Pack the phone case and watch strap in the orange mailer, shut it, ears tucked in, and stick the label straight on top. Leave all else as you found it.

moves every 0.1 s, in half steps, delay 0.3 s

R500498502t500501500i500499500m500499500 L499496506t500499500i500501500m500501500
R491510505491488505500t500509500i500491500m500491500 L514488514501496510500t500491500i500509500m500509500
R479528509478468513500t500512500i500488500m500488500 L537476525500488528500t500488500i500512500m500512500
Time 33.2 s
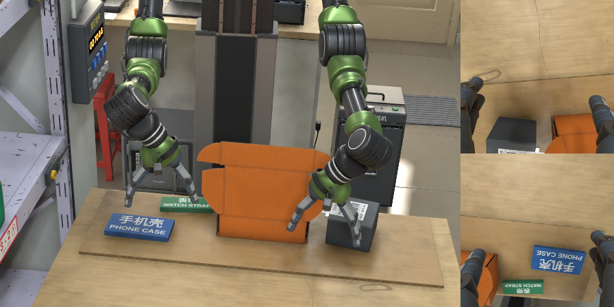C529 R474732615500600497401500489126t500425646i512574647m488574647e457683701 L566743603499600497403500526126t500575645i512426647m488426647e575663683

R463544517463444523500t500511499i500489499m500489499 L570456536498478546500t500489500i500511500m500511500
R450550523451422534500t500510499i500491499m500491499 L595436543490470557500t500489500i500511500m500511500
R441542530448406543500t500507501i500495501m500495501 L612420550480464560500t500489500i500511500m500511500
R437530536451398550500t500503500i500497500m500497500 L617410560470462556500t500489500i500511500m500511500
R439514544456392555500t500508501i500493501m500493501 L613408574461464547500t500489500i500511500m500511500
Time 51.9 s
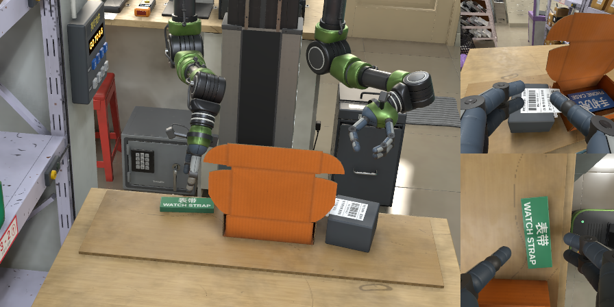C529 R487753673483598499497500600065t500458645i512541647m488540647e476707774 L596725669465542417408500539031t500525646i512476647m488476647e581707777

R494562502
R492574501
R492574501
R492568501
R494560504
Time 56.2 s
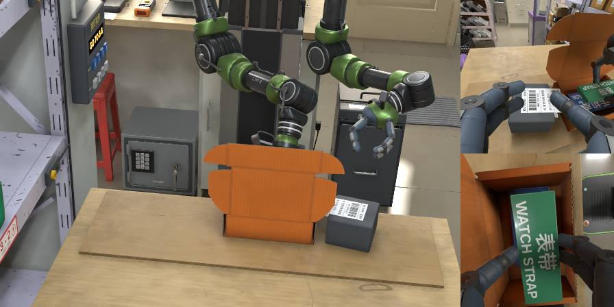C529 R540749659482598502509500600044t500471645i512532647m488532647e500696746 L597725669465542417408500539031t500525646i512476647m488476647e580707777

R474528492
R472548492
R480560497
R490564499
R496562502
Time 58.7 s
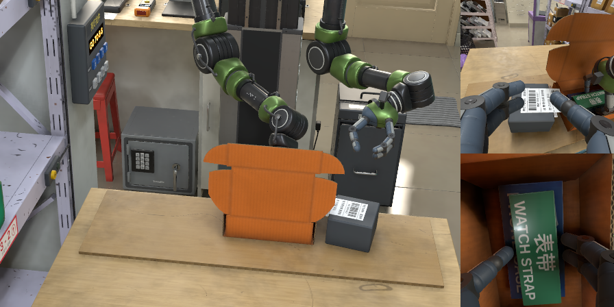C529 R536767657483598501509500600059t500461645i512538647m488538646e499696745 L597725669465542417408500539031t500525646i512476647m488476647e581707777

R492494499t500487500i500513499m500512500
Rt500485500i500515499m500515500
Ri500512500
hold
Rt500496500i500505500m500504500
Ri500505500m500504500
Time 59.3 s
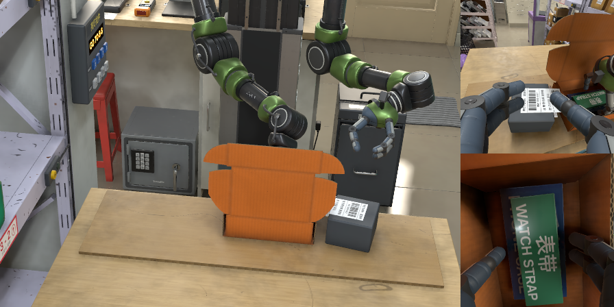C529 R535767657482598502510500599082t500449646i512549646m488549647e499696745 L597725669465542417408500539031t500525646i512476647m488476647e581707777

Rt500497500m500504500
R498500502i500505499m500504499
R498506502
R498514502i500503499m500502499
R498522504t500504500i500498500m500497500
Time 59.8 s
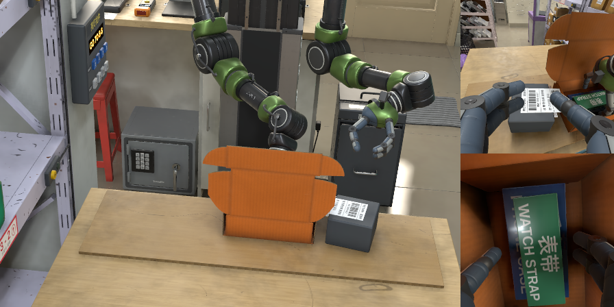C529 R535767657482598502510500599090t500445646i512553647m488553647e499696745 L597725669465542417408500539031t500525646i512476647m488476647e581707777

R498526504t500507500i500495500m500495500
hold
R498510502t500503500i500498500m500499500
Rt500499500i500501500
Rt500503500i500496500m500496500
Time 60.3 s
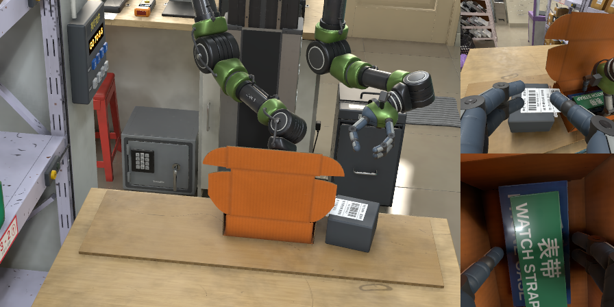C529 R535770657482598501510500599083t500450646i512550647m488550646e499696744 L597725669465542417408500539031t500525646i512476647m488476647e581707777

Rt500508499i500492500m500492500
Rt500513499i500489500m500488500
Rt500512499i500490500
Rt500514499i500487499m500487500
Ri500487499
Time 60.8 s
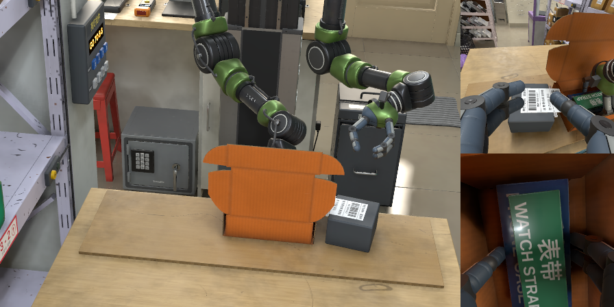C529 R535771657483598502510500599076t500453646i512547647m488547646e500696744 L596725669465542417408500539031t500525646i512476647m488476647e581707777

Rm500487499
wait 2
R486496505498498500500
R474494506
R457494507
R449494507
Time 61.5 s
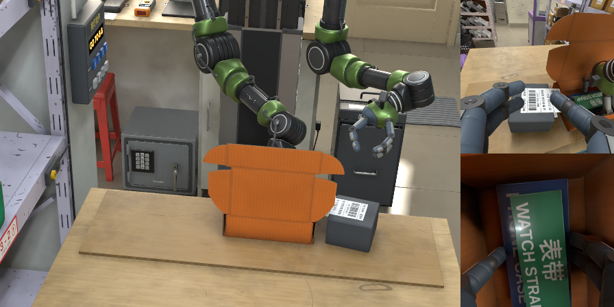C529 R535771657483598502510500599074t500454645i512546647m488545646e500695744 L597725669465542417408500539031t500525646i512476647m488476647e581707777

R445496508
R451496507
R474498504
R498498502
R516502501
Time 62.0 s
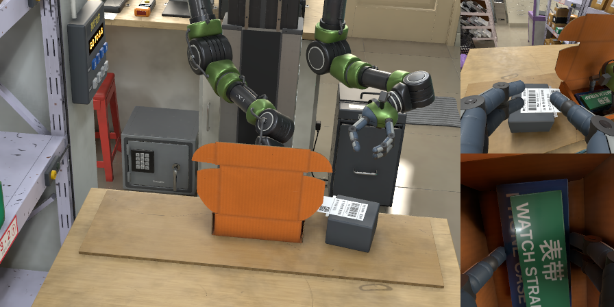C529 R527770658483598501509500600074t500454645i512546647m488545646e495698748 L596725669465542417408500539031t500525646i512476647m488476647e581707777

R524504500t500511500i500491500m500491500
R520504501t500504500i500497500m500497500
Rt500499500i500501500m500501500
Rt500498500i500502500m500502500
Rt500497500i500503500m500503500
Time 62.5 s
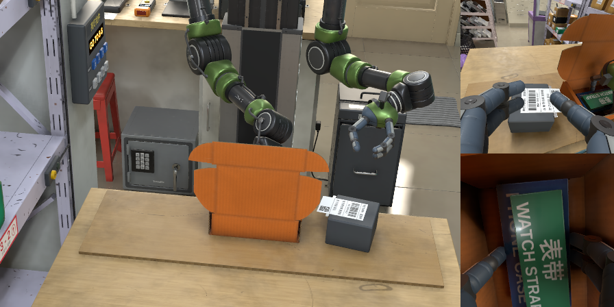C529 R527770658483598501510500600074t500454645i512546647m488545647e494699748 L596725669465542417408500539031t500525646i512476647m488476647e581707777

Rt500496500i500504500m500505500
Rt500494500i500506500m500507500
Rt500494500i500507500m500508500
Rt500495499m500508500
Rt500496499i500506499m500508500
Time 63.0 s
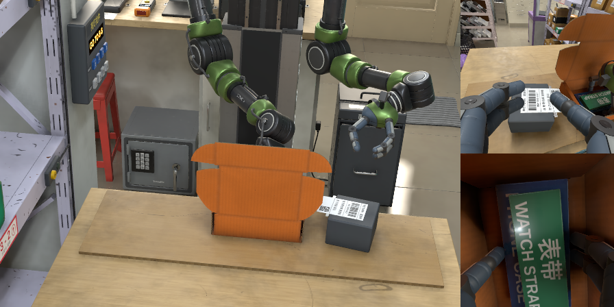C529 R528771658483598501509500600080t500450646i512549647m488547646e495698747 L596725669465542417408500539031t500525646i512476647m488476647e581707777

Rt500496499i500506499
Rm500507500
Ri500505499m500507500
hold
Rt500498499i500504499m500504500
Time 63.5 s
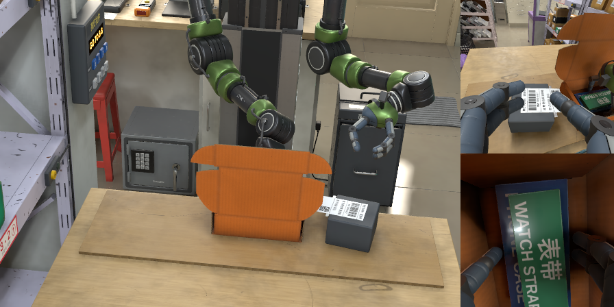C529 R528771658483599502509500600088t500447646i512552647m488551647e495698747 L597725669465542417408500539031t500525646i512476647m488476647e581707777

Rt500503500i500499500m500498500
Rt500507500i500495500m500494500
Rt500507500i500495500 L490504497510494505500
Rt500503500i500497500m500497500 L477516488529484516500
Rt500503500i500497500m500495500 L453522485548468527500
Rt500502500m500496500 L431522487564448536500
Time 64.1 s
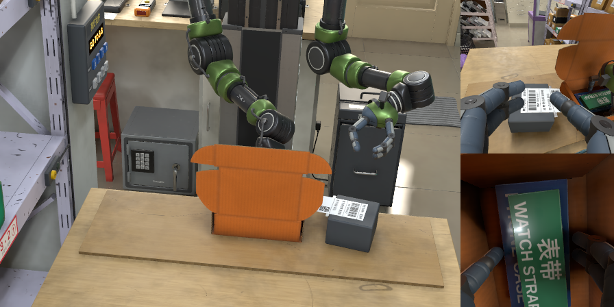C529 R528771658483599502509500600084t500449646i512551647m488550647e495698747 L597725669465542417408500539031t500525646i512476647m488476647e581707777

Rt500501500i500498500 L420518492573432543500
Rm500497500 L428518499577422547500
Rt500504500i500496500m500495500 L438520498577420551500
Rt500509500i500492500m500491500 L447524490574422557500
Rt500514499i500489500m500488500 L443524480572426563500
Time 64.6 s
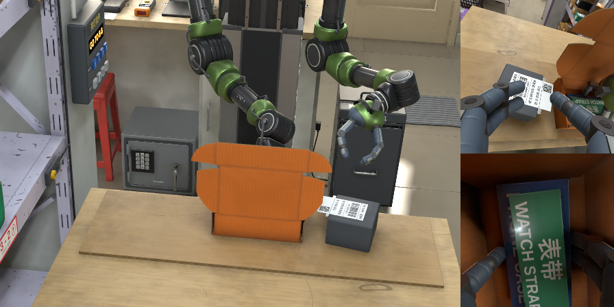C529 R528771658483598502509500600078t500453646i512548647m488548647e495698747 L588729666475563426404474511031t500525646i512476647m488476647e579706782

L436524470571430571500
Rt500514498i500488499m500487499 L423520459569434575500
L409518450567436581500
Rt500513499 L409520448559442576500
R498500502 L419532452548454563500
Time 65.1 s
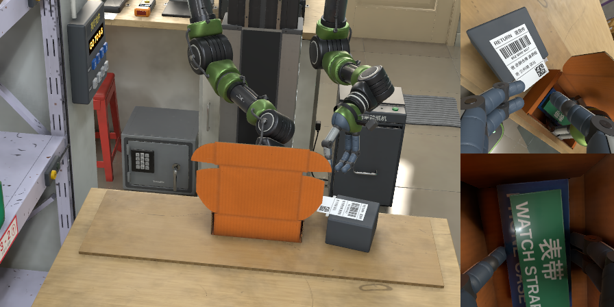C529 R528771658483598502509500600074t500455646i512546647m488546647e495698747 L576735664477586455432453444031t500525646i512476647m488476647e582707782

L438546464531468544500
L457558477
L475554490
L488536497502498502500
hold
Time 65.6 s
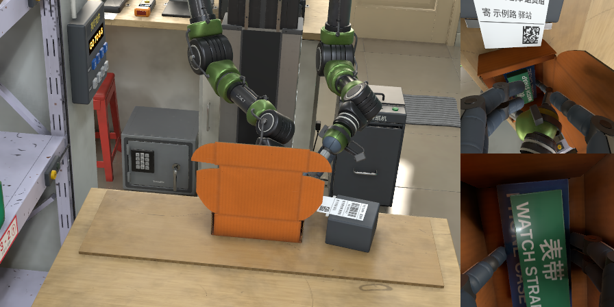C529 R528771658483598502509500600074t500455645i512546647m488546646e495698747 L560741654448582475481461410031t500525646i512476647m488476647e585707770

hold
hold
hold
L500514502
L500526502
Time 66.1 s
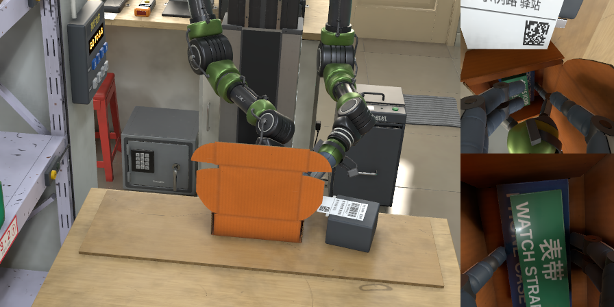C529 R528771658483598502509500600074t500455645i512546647m488546646e495698747 L557748653445580476486463408031t500525646i512476647m488476647e585707768

R500498502 L498530504
R500496502 L492524503
L484512503
R502496502 L478506504
R502500500 L478502504
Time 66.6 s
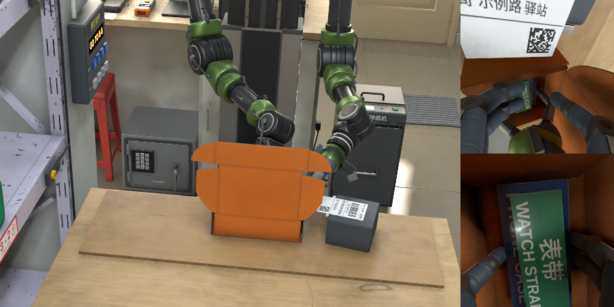C529 R528771658483598502509500600074t500455645i512546647m488546646e495698747 L557752653445580476486463408031t500525646i512476647m488476647e585707768

L480498505i500497501
R500502500
hold
Li500500499
Li500501500
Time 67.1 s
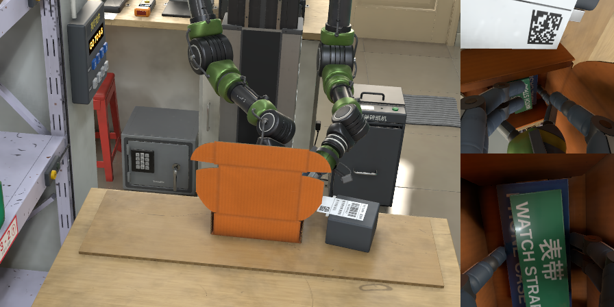C529 R528771658483598502509500600074t500455645i512546647m488546646e495698747 L553753653446580476486463408032t500525646i512476647m488476647e584707769

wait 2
R494498504 L498492502
R488498505 L498486502
R480496505 L498486502
R476496504
R476496504 L498496502
R480498503 L498502502
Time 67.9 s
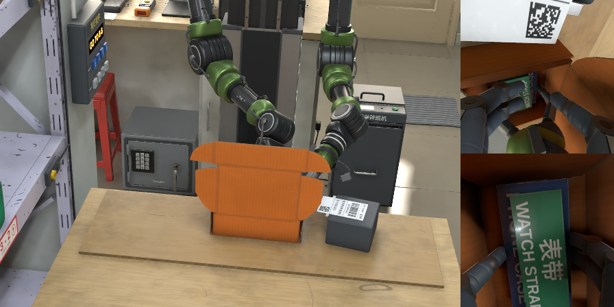C529 R528771658483598502509500600074t500455645i512546647m488545646e495698747 L553752653445580476486463408031t500525646i512476647m488476647e584707769

L500510502
L500518502
R498498502 L500516502
R502498502 Li500499500
R508498501 L498508502500500500500
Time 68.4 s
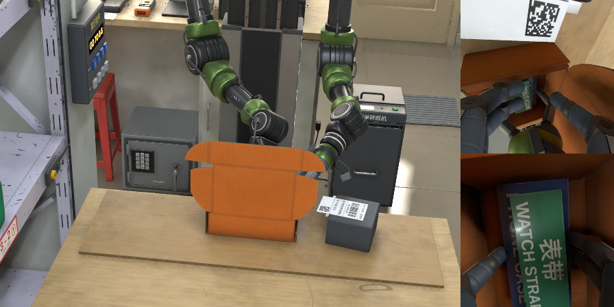C529 R524770659483598501509500600074t500455645i512546647m488545646e493699749 L553752653445580476486463408031t500525646i512476647m488476647e584707769

R518498499 Li500497501
R524498500 Li500496502
R524500500 Li500495502
R518500499
R512502501 Li500494503
